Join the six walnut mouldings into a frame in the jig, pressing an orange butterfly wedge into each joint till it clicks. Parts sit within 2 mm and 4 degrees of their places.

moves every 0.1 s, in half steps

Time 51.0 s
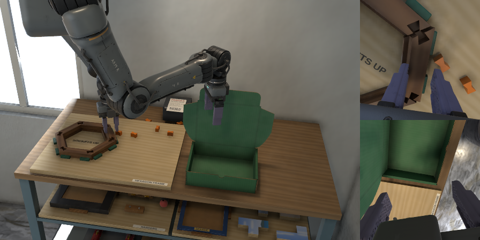C534 R535700556500600500522500403094e471649493 L436752606500600500594500534035e380632633

L585494511500518500500
L594500512500520500500e558540487
L594500512500520500500
L594500509500520500500
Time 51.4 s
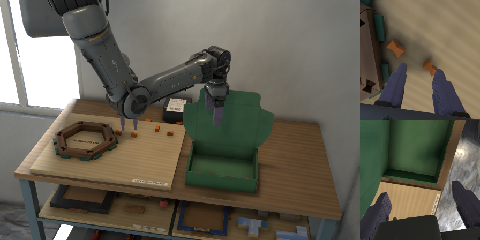C534 R535700556500600500522500403094e471649493 L457750609500600500598500518040e392640631

L597500511500520500500
L594500512500520500500
L592498511500520500500
L592498511500520500500
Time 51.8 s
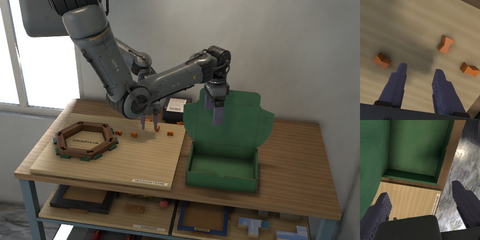C534 R535700556500600500522500403094e471649493 L478750612500600500600500503040e409645630

L594500512500518500500
L581502510500518500500
L560502508500516500500
L535502505500510500500
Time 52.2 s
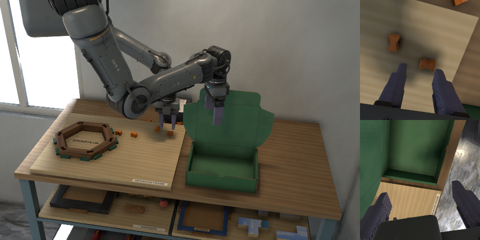C534 R536700556500600500522500402094e471649493 L494750614500600500600500490040e426647628

L515502503500506500500
hold
hold
hold
